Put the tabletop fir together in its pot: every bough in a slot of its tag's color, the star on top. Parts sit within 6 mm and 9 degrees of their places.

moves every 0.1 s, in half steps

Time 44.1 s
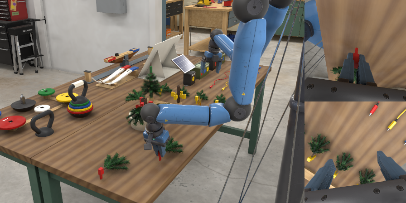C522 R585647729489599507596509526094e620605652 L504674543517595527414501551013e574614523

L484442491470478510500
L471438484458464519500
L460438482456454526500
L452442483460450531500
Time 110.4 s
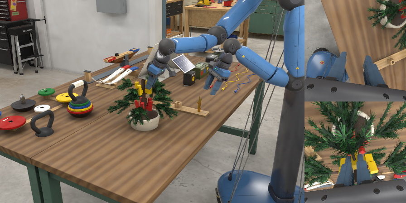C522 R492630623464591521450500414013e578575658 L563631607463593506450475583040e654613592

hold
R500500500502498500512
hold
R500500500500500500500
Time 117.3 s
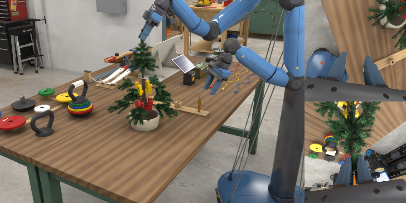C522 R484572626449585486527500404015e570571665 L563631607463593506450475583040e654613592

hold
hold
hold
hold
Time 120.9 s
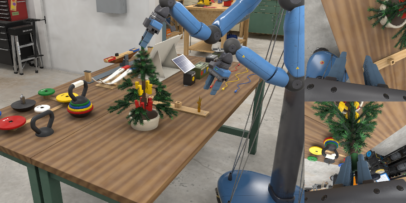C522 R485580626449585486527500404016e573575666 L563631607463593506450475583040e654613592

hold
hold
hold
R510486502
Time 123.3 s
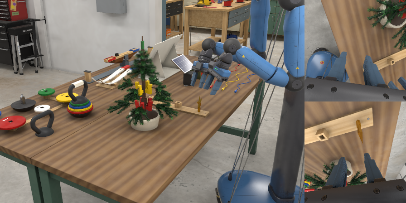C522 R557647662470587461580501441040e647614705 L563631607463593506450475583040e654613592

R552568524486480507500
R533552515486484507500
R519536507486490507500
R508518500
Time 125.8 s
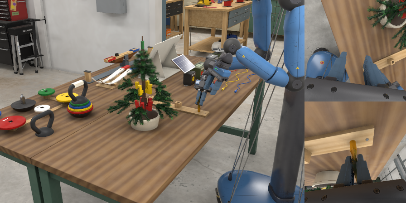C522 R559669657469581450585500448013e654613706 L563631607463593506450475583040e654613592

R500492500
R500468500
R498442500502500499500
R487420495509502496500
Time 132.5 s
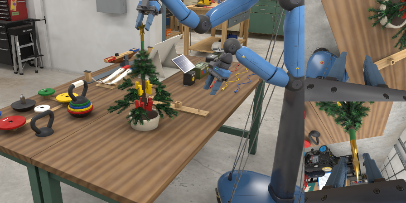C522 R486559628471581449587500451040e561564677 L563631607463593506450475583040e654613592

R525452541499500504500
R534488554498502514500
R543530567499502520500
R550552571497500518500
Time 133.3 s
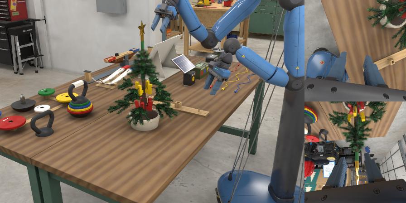C522 R504567653458571444586511450040e576589693 L563631607463593506450475583040e654613592

R522516520495498503500
R510506509
hold
hold
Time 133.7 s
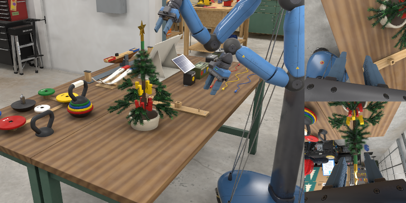C522 R507569655457569442586511450040e579592695 L563631607463593506450475583040e654613592

hold
R500500500
hold
hold
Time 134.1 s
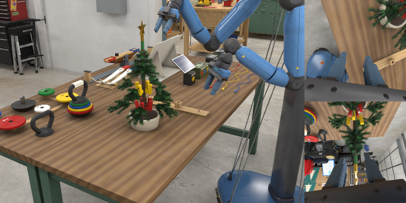C522 R507569655457569442586511450040e579592695 L563631607463593506450475583040e654613592

hold
hold
hold
hold
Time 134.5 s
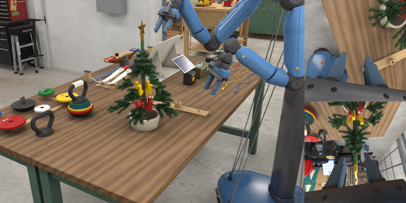C522 R507569655457569442586511450040e579592695 L563631607463593506450475583040e654613592

done
